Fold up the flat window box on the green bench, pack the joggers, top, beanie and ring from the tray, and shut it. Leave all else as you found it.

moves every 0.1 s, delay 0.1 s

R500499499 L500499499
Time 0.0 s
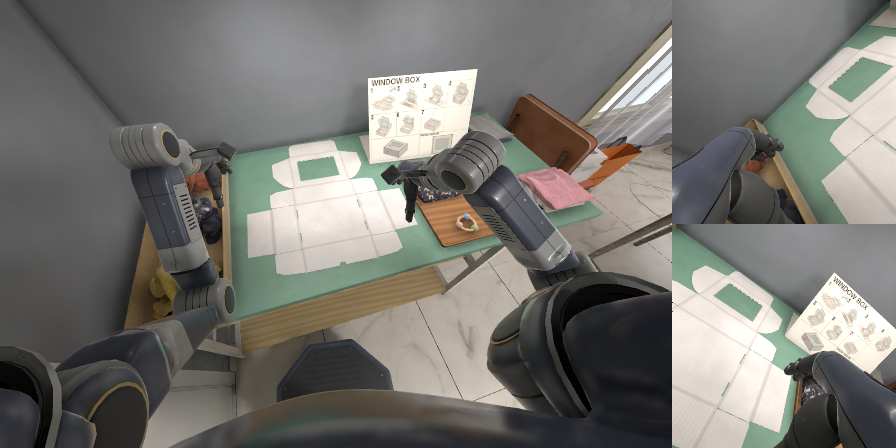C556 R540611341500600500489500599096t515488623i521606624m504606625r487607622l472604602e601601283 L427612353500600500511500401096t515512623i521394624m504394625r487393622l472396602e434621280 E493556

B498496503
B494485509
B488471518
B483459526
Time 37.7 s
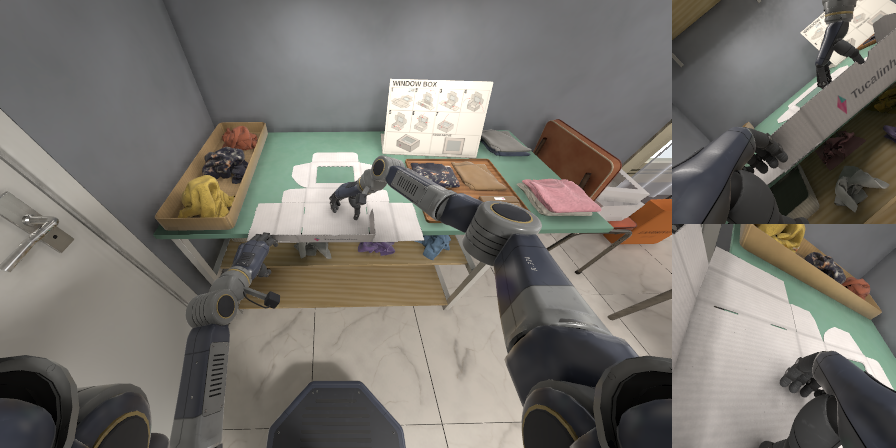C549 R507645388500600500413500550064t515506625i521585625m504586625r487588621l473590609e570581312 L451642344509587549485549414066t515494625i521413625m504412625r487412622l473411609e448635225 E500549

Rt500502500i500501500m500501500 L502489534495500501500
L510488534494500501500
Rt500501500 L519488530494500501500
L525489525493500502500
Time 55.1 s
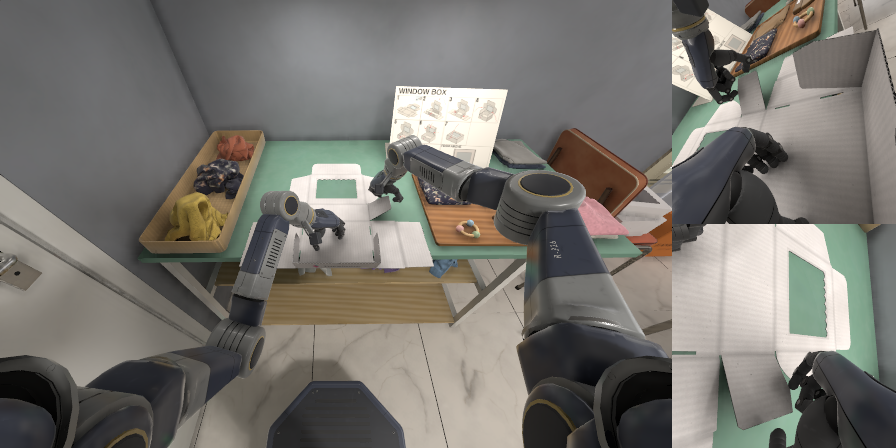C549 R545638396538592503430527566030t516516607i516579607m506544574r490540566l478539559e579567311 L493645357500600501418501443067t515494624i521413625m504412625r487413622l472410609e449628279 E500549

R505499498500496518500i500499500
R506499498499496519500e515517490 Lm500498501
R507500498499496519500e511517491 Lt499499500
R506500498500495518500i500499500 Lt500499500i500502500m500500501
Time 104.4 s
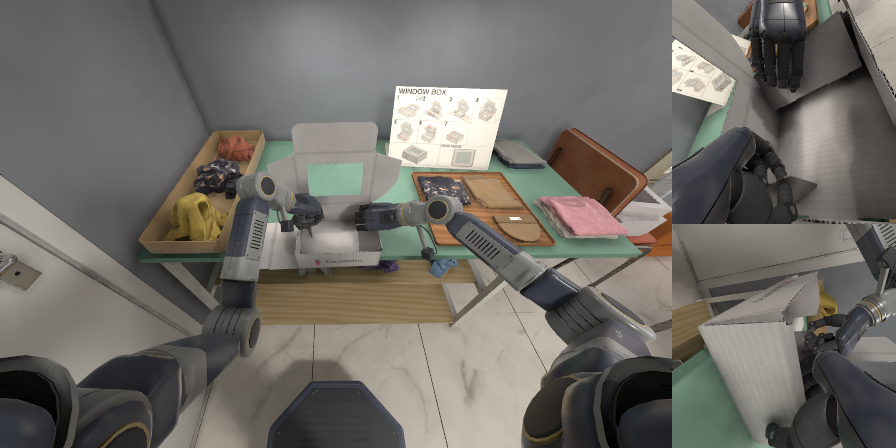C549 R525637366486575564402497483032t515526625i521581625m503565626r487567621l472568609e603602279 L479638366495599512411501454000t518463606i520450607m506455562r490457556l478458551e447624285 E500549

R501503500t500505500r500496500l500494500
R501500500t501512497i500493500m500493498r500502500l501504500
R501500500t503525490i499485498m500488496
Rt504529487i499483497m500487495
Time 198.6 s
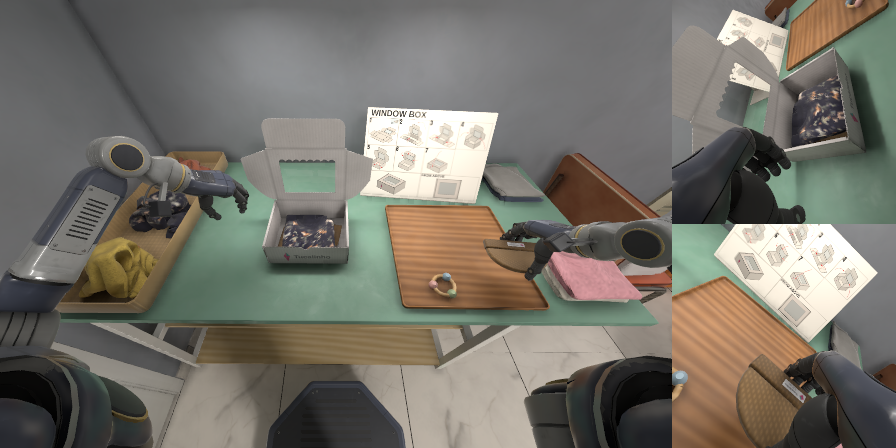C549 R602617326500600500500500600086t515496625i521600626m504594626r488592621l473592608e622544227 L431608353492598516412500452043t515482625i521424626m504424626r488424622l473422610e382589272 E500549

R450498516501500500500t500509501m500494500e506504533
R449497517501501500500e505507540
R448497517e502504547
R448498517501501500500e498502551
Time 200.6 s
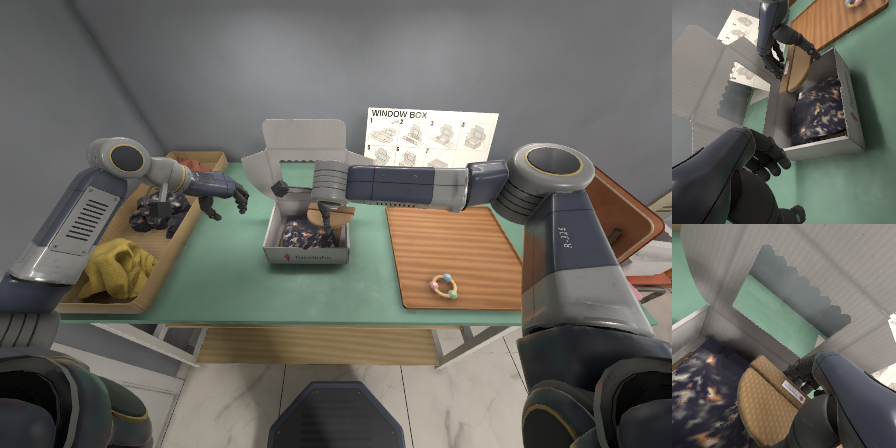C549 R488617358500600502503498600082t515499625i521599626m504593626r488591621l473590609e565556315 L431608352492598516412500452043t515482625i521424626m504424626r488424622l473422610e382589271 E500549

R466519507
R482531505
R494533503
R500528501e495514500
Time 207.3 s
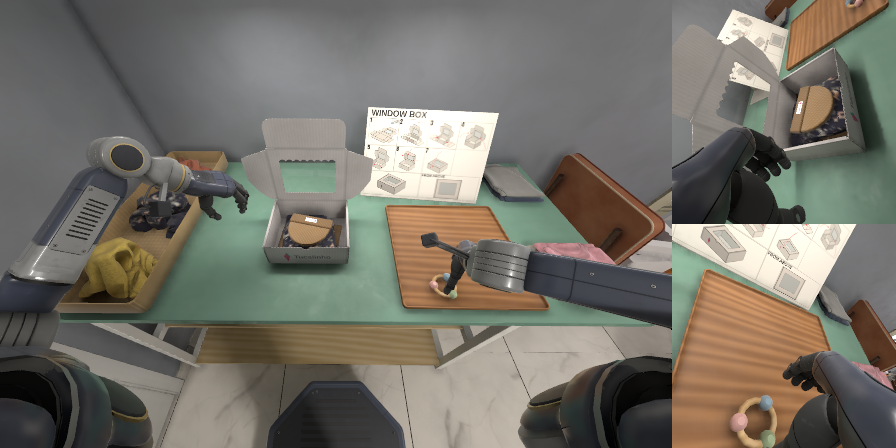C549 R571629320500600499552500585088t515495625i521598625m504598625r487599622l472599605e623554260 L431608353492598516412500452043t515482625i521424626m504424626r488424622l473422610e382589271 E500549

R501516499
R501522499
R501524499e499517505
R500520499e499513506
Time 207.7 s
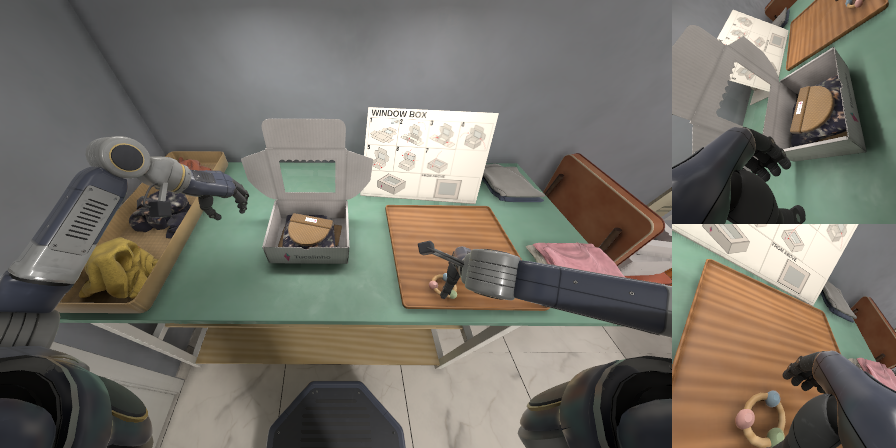C549 R571638320500600499552501585088t515495625i521598625m504598625r487599622l472599605e623560262 L431607353492598516412500452043t515482625i521424626m504424626r488424622l473422610e382589272 E500549

R500515499e499509505
R500513499
R500511499
R500506499
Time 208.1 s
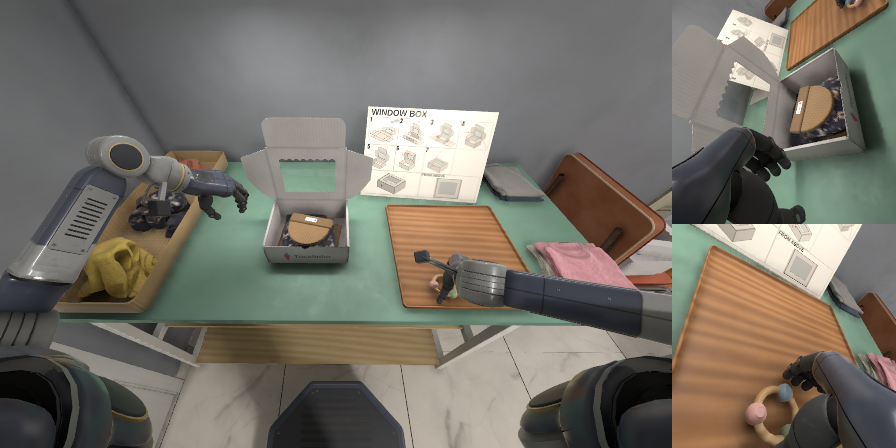C549 R571643320500600499552501585088t515495625i521598625m504598625r487599622l472599605e623564263 L431607353492598516412500452043t515482625i521424626m504424626r488424622l473422610e382589272 E500549

hold
R500500499
hold
Rt500503500i500495500m500496500r500496500l500498501
Rt500511500i500487500m500488500r500489500l500492504
Rt500511500i500487500m500488500r500489500l500491504
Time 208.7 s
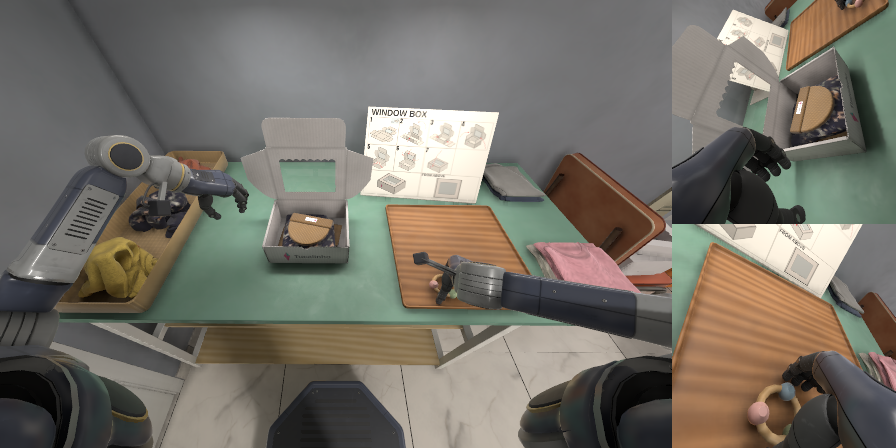C549 R571644320500600500552500585078t515500625i521592625m504594625r488594622l472596607e623565263 L431607353492598516412500452043t515482625i521424626m504424626r488424622l473422610e382589272 E500549

Rt500510499i500487500m500488500r500489500l500491502
Rt500498499i500499500m500498500l500493501
Rt500503500i500497500m500503500l500495500
Rt500509501i500496500m500503500l500500499
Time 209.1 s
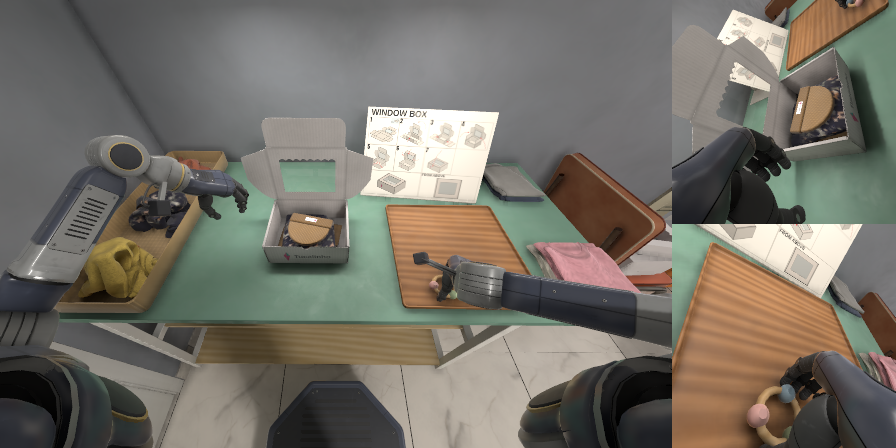C549 R571644320500600500552500585068t515503624i521586625m504586625r488583622l473582611e623565263 L431607353492598516412500452043t515482625i521424626m504424626r488424622l473422610e382589272 E500549

Rt500513501i500494500m500501500l499502498
Rt501510500m500499500
Rt501510500i500492500m500494500r500497500l499499498
Rm501493500
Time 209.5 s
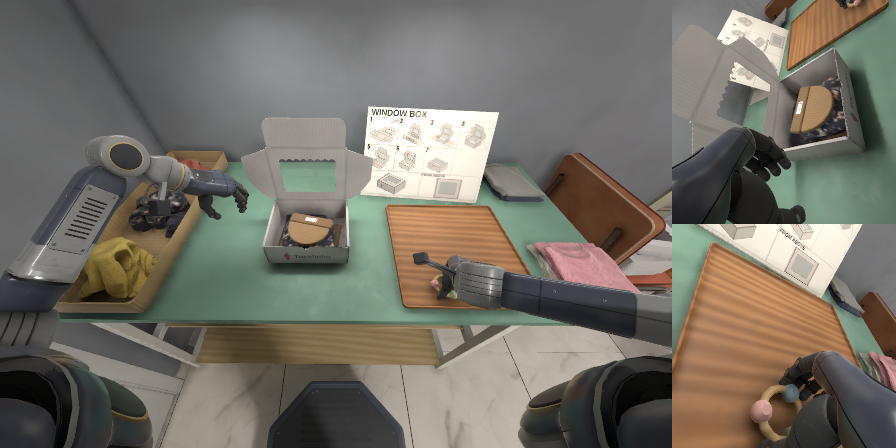C549 R571644320500600500552500585064t516508625i521584625m503589625r488582622l472583609e623565263 L431607353492598516412500452043t515482625i521424626m504424626r488424622l473422610e382589272 E500549

Rm501492500r500497500
Rm501493500
Rt500510500
hold
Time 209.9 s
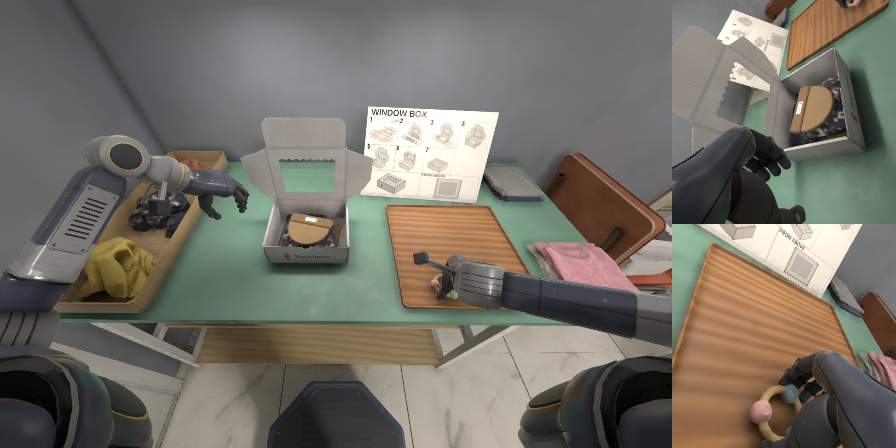C549 R571644320500600500552500585063t516507625i522583625m504588625r488579622l472581609e623565263 L431607353492598516412500452043t515482625i521424626m504424626r488424622l473422610e382589272 E500549

hold
R500493499
R500485499
R500479499
R500475499e501480497
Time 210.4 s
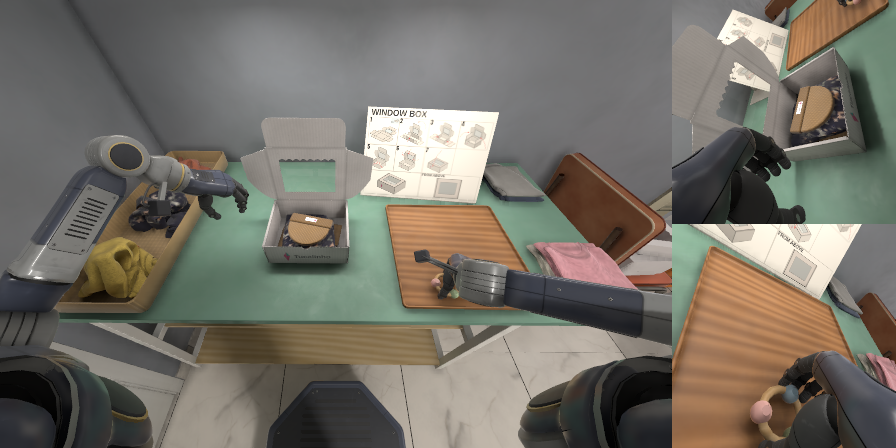C549 R571640320500600500552500585063t516507625i522582625m504587626r488579622l472581609e623561262 L431607353492598516412500452043t515482625i521424626m504424626r488424622l473422610e382589272 E500549

R500469500e500477496
R500465500e500474494
R500469499
R500477499
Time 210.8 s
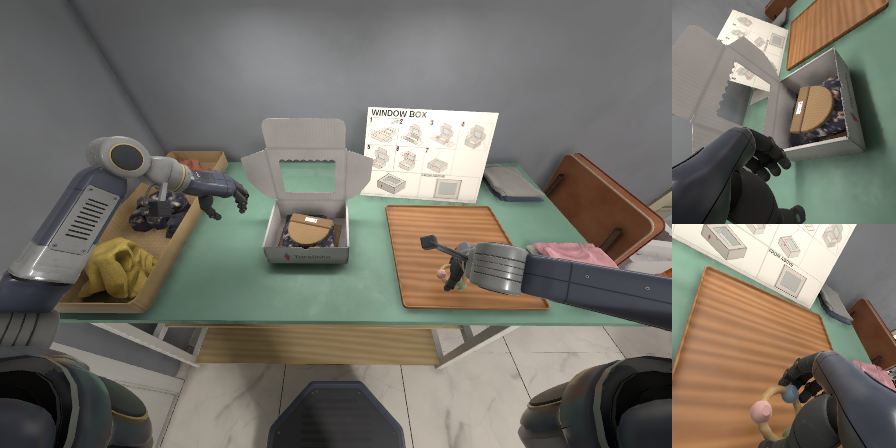C549 R571627320500600500552500585063t516507625i522582625m504587626r488579622l472581609e623552259 L431608353492598516412500452043t515482625i521424626m504424626r488424622l473422610e382589271 E500549

R500488499
hold
R500499499
hold
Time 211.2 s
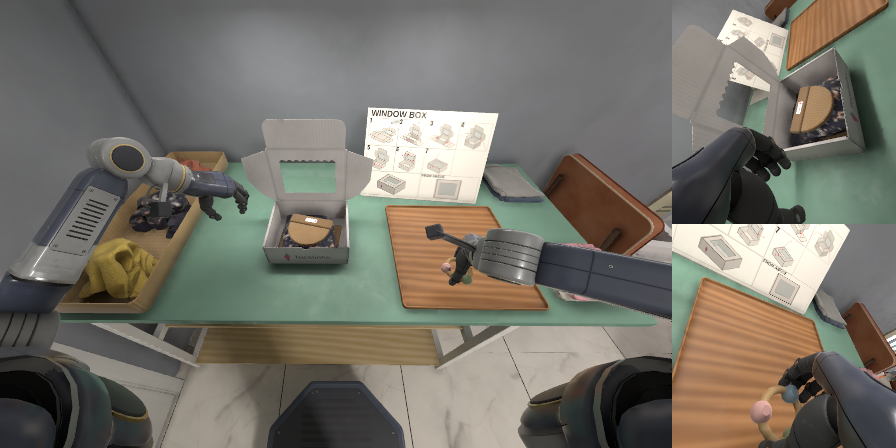C549 R571623320500600499552501585063t516507625i522582625m504587626r488579622l472581609e623550258 L431608353492598516412500452043t515482625i521424626m504424626r488424622l473422610e382589271 E500549

R499499500
R492498505501496500500
R484497512500492500500
R475495518500488500500e492498525
R467494522500485500500e489497531
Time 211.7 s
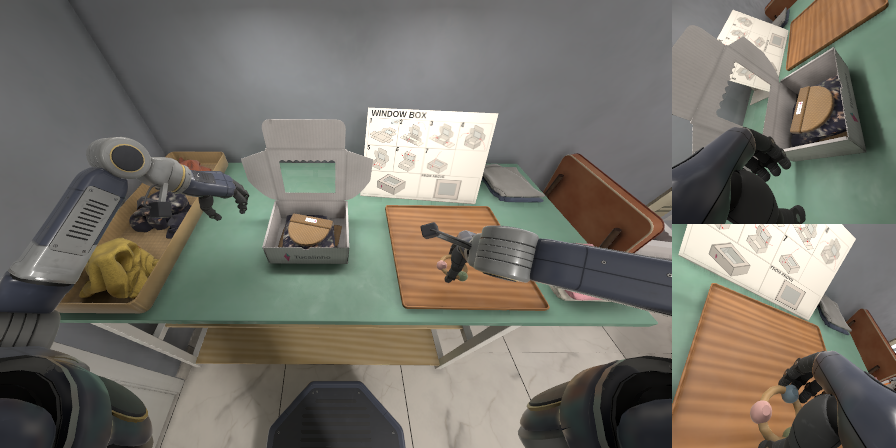C549 R566622324500600499545500589063t516507625i522582625m504587626r488579622l472581609e621550265 L431608353492598516412500452043t515482625i521424626m504424626r488424622l473422610e382589272 E500549

R464493524500483500500e486498532
R462492526501482500500e486501531
R462492526501482500500e484500530
R462493525500482501500t500511499i498495499m501494499e483499528
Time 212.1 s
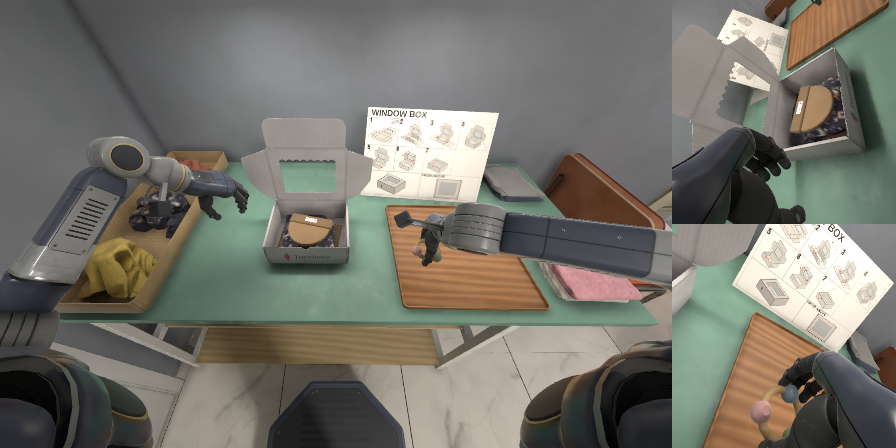C549 R551619335500600500521500598063t516507625i522582625m504587626r488579622l472581609e615549279 L431608353492598516412500452043t515482625i521424626m504424626r488424622l473422610e382589271 E500549

R462493526500482501500
R460493526501483500500
R457494523501486500500e475503531
R454495520500489501500e469501532
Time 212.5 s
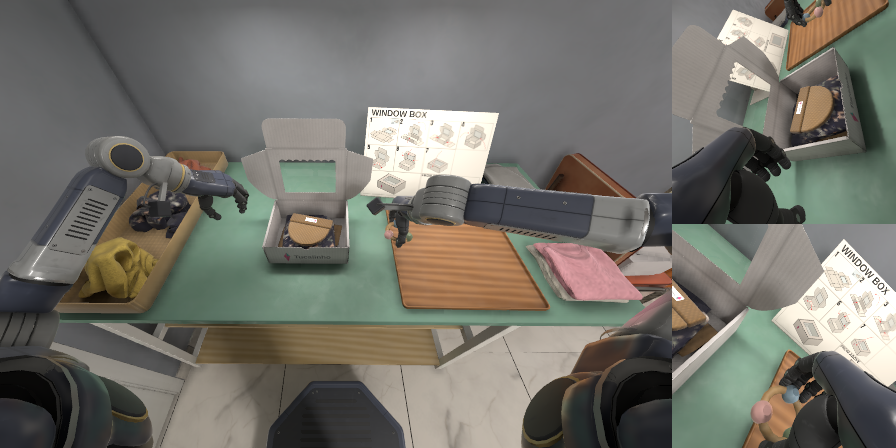C549 R533616346500600500495500600063t516507624i521582625m504587625r488579622l472581609e605550292 L431608353492598516412500452043t515482625i521424626m504424626r488424622l473422610e382589271 E500549

R453496517500493500500e466503532
R452497514501496500500e461504531
R451499511e458504529
R450499510e456504526
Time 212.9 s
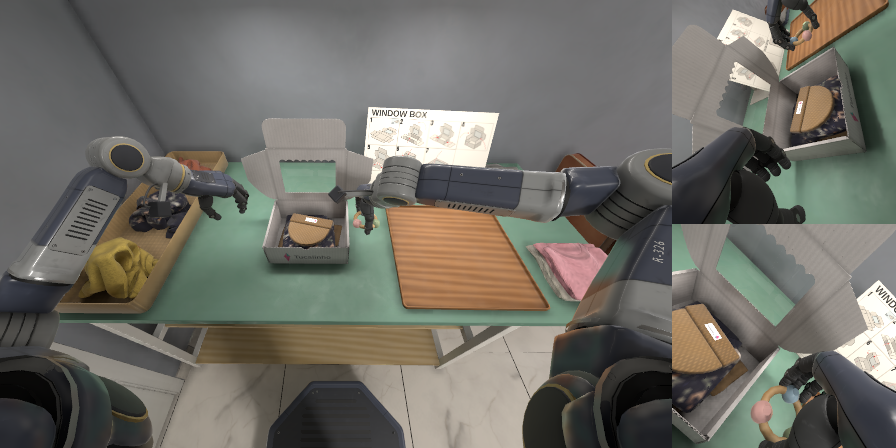C549 R512615354500600499485501599063t516507624i521582625m504587625r488579622l472581609e589551305 L431608352492598516412500452043t515482625i521425626m504424626r488424622l473422610e382589271 E500549

R450499510e455504522
R451500510e452506519
R452502509e453507515
R456506508e456509511
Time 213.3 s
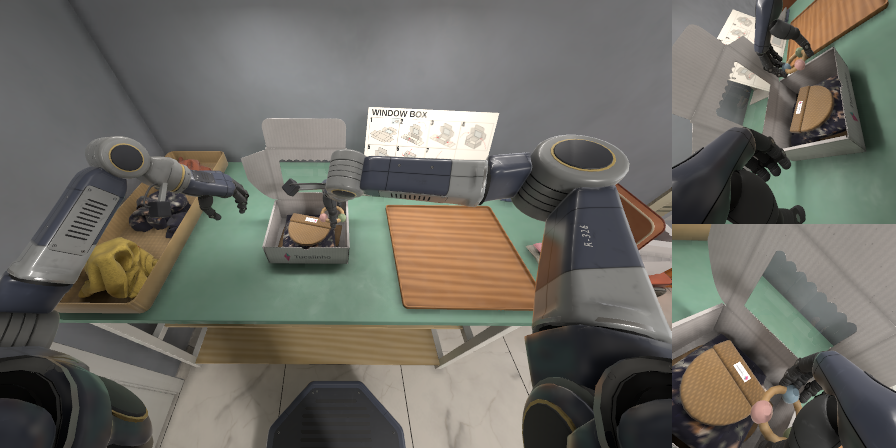C549 R491615359500600499485501599063t516507624i521582625m504587625r488579622l472581609e568553314 L431608352492598516412500452043t515482625i521424626m504424626r488424622l473422610e382589271 E500549

R470518505e468515507
R484527503e481518504
R495529501e491516502
R500524499e496514501
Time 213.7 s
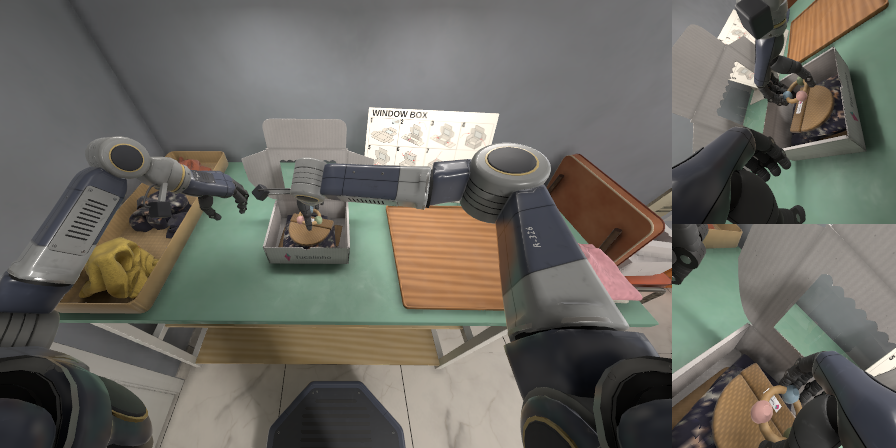C549 R479624361501600499485501599063t516507624i521582625m504587625r488579622l472581609e558559316 L431608352492598516412500452043t515482625i521424626m504424626r488424622l473422610e382589271 E500549

R502518499e500509500
R501512499
R501506499
hold
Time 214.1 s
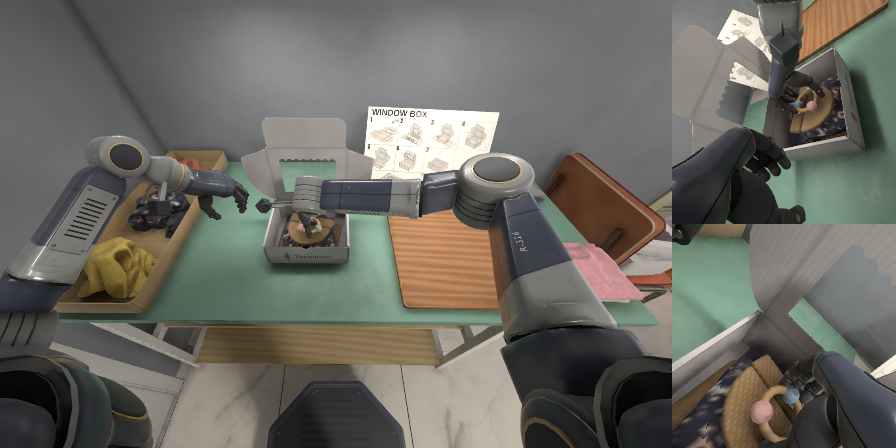C549 R479631362500600500485500599063t516507624i521582625m504587625r488579622l472581609e558561316 L431607352492598516412500452043t515482625i521424626m504424626r488424622l473422610e382589271 E500549

hold
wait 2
R502500499
hold
hold
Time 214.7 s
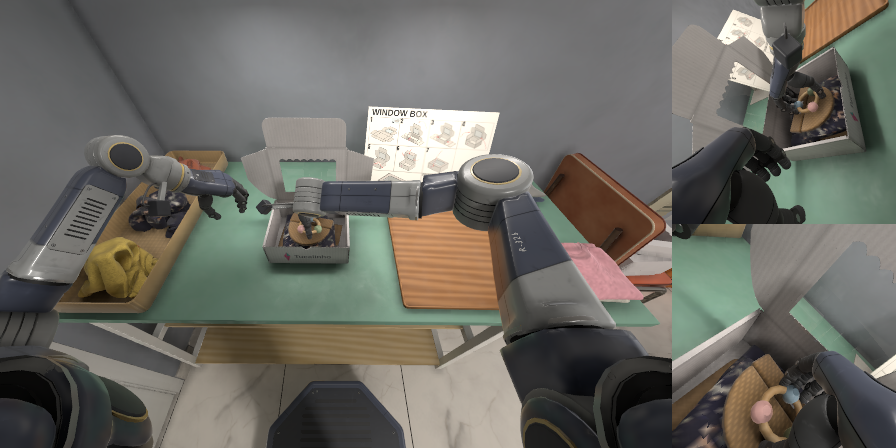C549 R479631362500600500485500599063t516507624i521582625m504587625r488579622l472581609e558561316 L431607352492598516412500452043t515482625i521424626m504424626r488424622l473422610e382589271 E500549

R501500499
Rt499511500i499495500m502495499
hold
Rt499506500i499497500m501497500
Rt501500500i500499500m499500500
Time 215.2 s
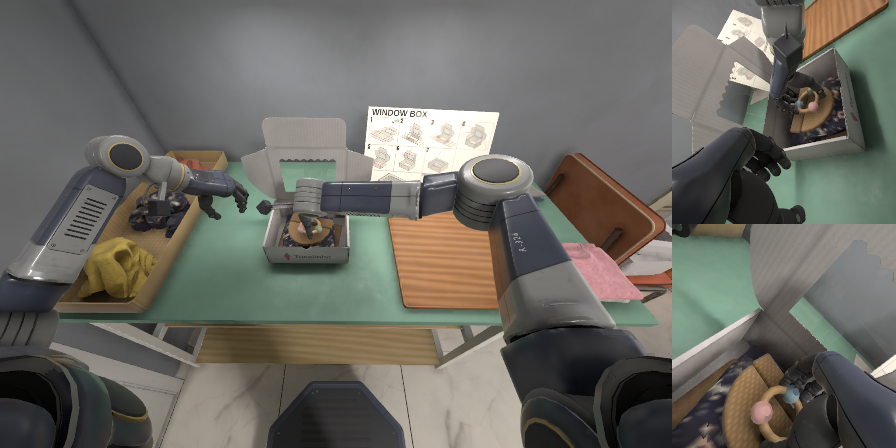C549 R479631362500600500485500599063t515507624i521583625m504587625r488579622l472581609e558562316 L431607352492598516412500452043t515482625i521424626m504424626r488424622l473422610e382589271 E500549

Rt501499500i500501500m499501500r500502500l500502500
Rt501498500i500503500m500503500r500503500l500503500
Rt500497500i500504500m500504500r500505500l500504500
Rt500493500i500511500m500508500r500512500l501507500
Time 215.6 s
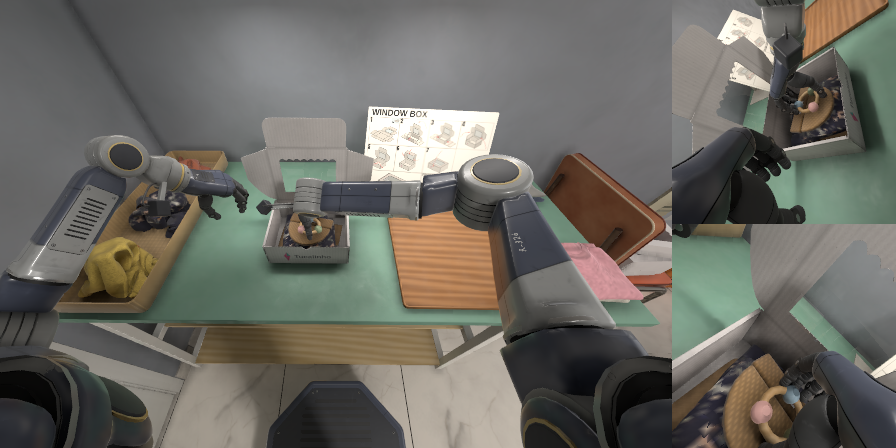C549 R479631362500600500485500599069t516504624i521585625m503590625r488582622l472585609e558562316 L431607352492598516412500452043t515482625i521424626m504424626r488424622l473422610e382589271 E500549

Ri500510500m500509500r500514500l500512497
Rm501508500
Rt499499500m501506500
Rm501501500
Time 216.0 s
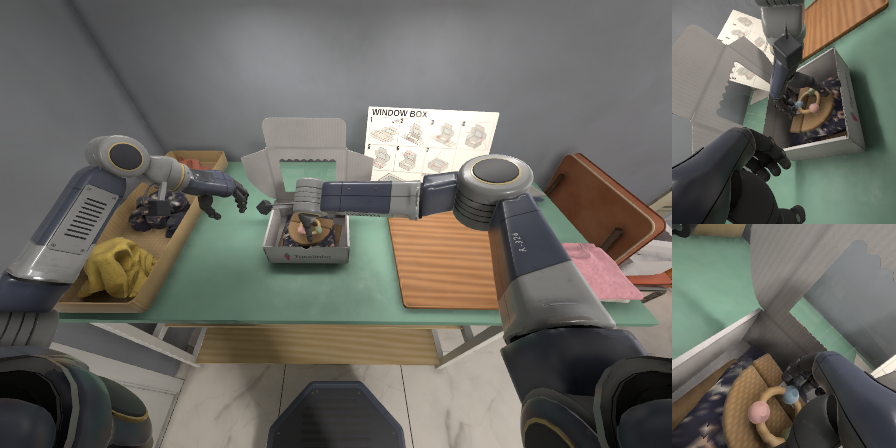C549 R479631362500600500485500599085t516498624i521595625m504600625r488596622l473593608e558562316 L431607352492598516412500452043t515482625i521424626m504424626r488424622l473422610e382589271 E500549

Rm500496500
hold
Rm500496500
hold
R501495499m500497501
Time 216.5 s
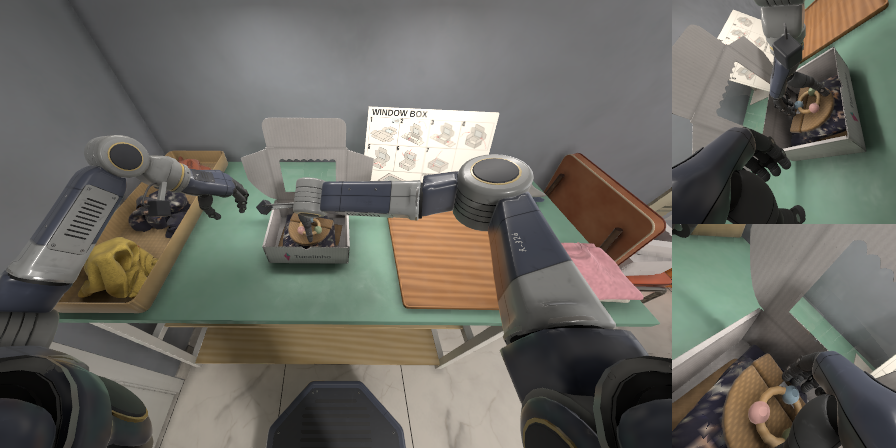C549 R479631362500600500485500599084t515498624i521595625m504598625r488596622l473593608e558562316 L431607352492598516412500452043t515482625i521424626m504424626r488424622l473422610e382589271 E500549

R501486498m500497501
R502479498500498500500
R503479498500494500500
R505479498500490500500m500501499
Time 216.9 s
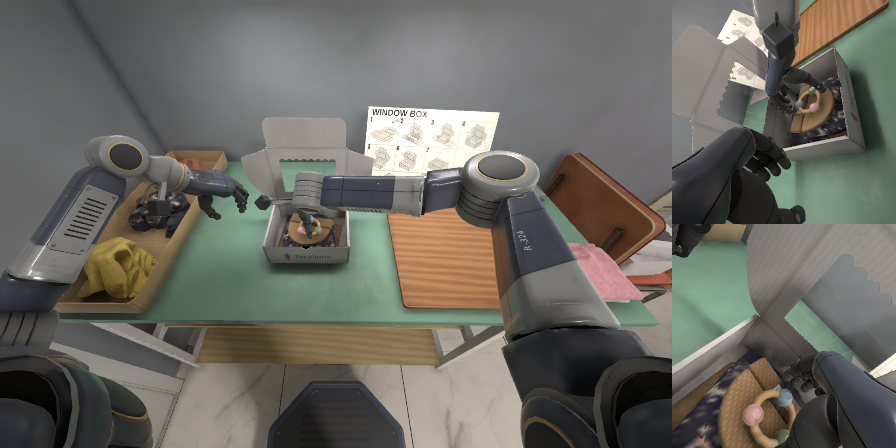C549 R479625361500600500483500599082t515498624i521595625m504595626r488596622l473593608e561558316 L431607352492598516412500452043t515482625i521424626m504424626r488424622l473422610e382589271 E500549

R507477497500486500500e517489497
R511473493503488499500m500501500e520482495
R517470487507493497500
R521470483511500496500
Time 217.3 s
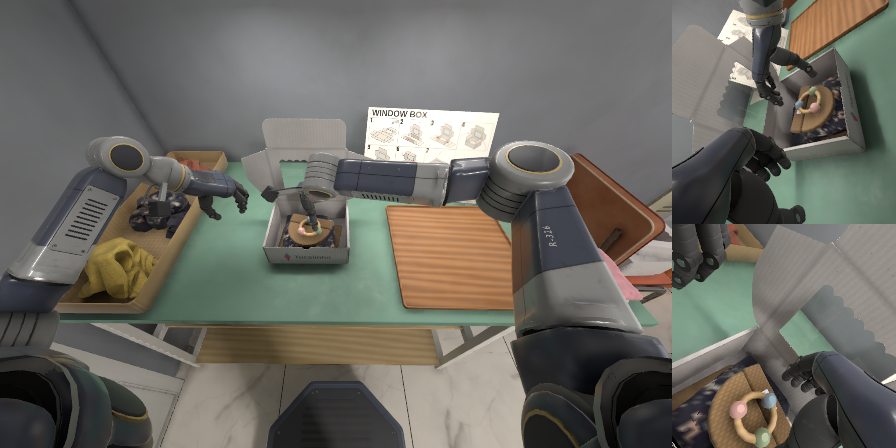C549 R483615359501600503467497594083t515498624i521595625m504596625r488596622l473593608e569552313 L431608352492598516412500452043t515482625i521424626m504424626r488424622l473422610e382589271 E500549

R522472482513506495500
R521476483513509495500
R519479485512509495500e499479495
R516483487510508496500e497482496
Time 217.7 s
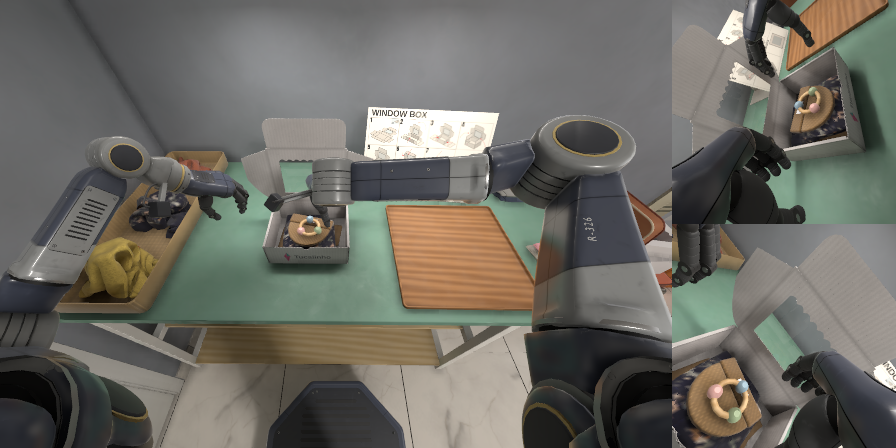C549 R492604353510597522474482595083t515498624i521595625m504596625r488596622l473593608e572542311 L431608353492598516412500452043t515482625i521424626m504424626r488424622l473422610e382589271 E500549

R512487489508506497500e496487497
R508492493505504498500
hold
hold
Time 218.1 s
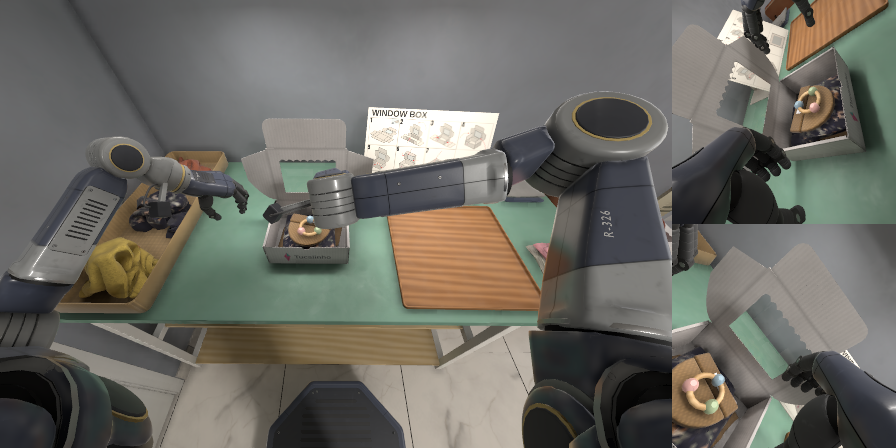C549 R497599350515594531480473594083t515498624i521595625m504596625r488596622l473593608e571538310 L431608353492598516412500452043t515482625i521424626m504424626r488424622l473422610e382589271 E500549

R501500499
hold
R501498499 L501497499
R501492499e500494500 L501492499e500492502
